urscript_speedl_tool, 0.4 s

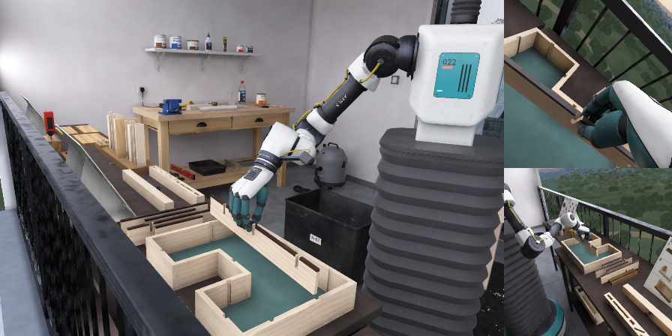R 9 372 807, 0 100 -4, -74 -3 -68, 3, tips 15 38 125, 21 57 126, 4 55 125, -12 53 122, -27 52 109. Base. Camera 509, 1 28 96, 100 -3 0

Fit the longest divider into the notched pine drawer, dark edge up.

speedl(in_tool([-0.003, -0.008, 0.017, -0.03, 0.09, -0.05]), a=5)
rq_move(255)
set_thumb([0.000, 0.000, 0.000])
set_index([0.000, 0.000, 0.000])
set_middle([0.000, 0.000, 0.000])
set_ring([0.000, 0.000, 0.000])
set_little([0.000, 0.000, 0.000])
set_base([0.000, 0.000, 0.000])
